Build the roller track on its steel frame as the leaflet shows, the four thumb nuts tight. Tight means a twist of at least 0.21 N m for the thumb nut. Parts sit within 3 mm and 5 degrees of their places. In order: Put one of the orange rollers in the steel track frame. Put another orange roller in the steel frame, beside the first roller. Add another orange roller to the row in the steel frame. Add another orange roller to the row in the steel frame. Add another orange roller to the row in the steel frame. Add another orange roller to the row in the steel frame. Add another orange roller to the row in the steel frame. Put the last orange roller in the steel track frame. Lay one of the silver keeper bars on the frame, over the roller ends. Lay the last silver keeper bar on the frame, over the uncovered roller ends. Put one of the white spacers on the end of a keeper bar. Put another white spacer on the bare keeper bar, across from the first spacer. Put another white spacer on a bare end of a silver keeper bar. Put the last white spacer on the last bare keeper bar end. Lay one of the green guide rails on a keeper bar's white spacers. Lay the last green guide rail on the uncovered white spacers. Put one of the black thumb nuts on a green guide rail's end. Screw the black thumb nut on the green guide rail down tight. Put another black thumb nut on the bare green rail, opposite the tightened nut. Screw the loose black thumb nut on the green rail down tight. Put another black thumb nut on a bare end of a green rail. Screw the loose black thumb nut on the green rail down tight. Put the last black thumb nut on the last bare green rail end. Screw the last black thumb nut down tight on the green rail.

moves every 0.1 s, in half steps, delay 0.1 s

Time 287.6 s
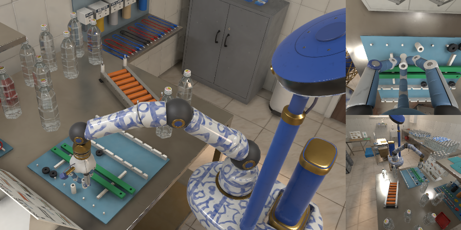C541 R444772463499600501456499590012t500486646i513507645m488507645e522683464

R550420597
R552428604
R551436608
R554442611
R556448611500502498500i484490490m515491491
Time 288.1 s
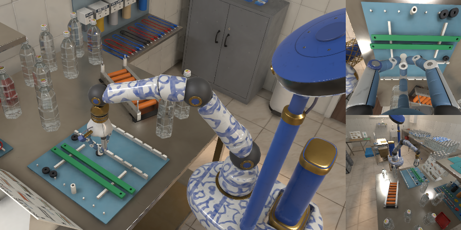C541 R456751488499600500456499590012t500486646i513507645m488507645e536669474

R558452614
R557456616
R557460616
R557464618
R557468616
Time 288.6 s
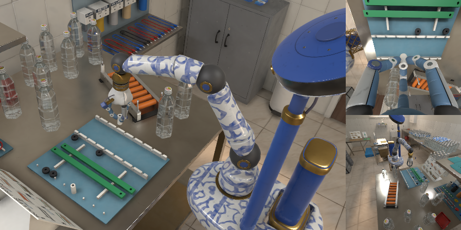C541 R474738521499600500457500590012t500486646i513507645m488507645e547663485

R559472618
R559478618
R559482618
R560486621502502499500
R559492618
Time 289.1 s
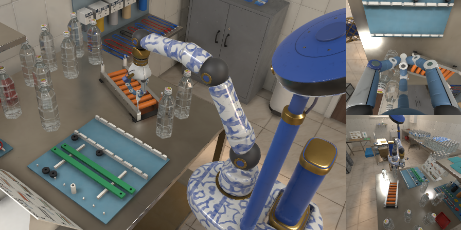C541 R488732549499600500457500590012t500486646i513507645m488507645e549664495

R557500618
R559510618
R557522618
R554536611
R547558599
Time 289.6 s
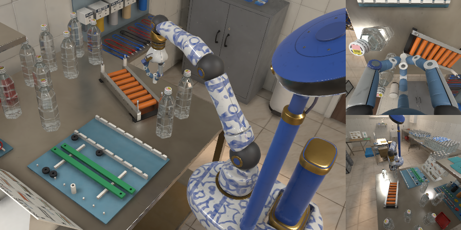C541 R504733581499600499458500591012t500486646i513507645m488507645e549673512

R539580580
R526580552
R510564525
R502542507
R500518500
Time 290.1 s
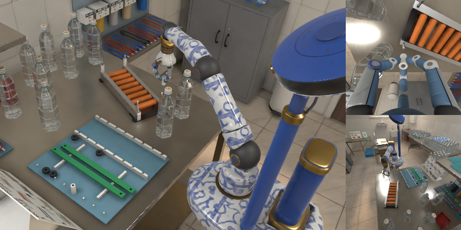C541 R514752599499600499457500591012t500486646i513507645m488507645e549684526

hold
R500500500
hold
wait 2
Ri485489490
hold
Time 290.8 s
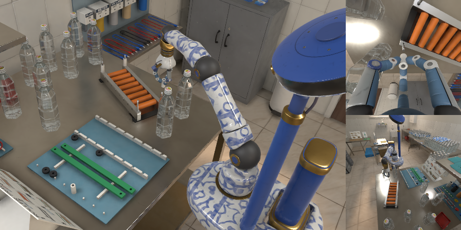C541 R514754599499600500458500591012t500486646i513507645m488507645e549684525

hold
R500502498
R499506498498500500500
R498508500498500501500
R498510500498500501500
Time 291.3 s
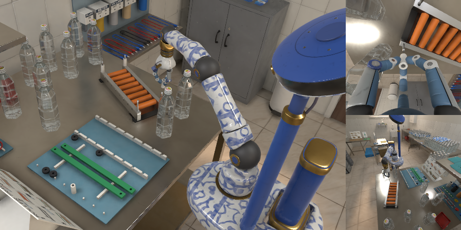C541 R513755599499600499458500591012t500485646i513507645m488507645e549684526

R499510498496500501500
R499510498
R498510500498500501500
R499510498498500501500
R499510498496500501500
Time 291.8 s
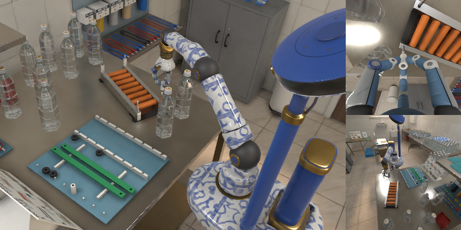C541 R513757598498600497458502591012t500485646i513507645m488507645e549685527

R499510498496500501500
R500510500498500501500
R501510502
R501510504
R501510504
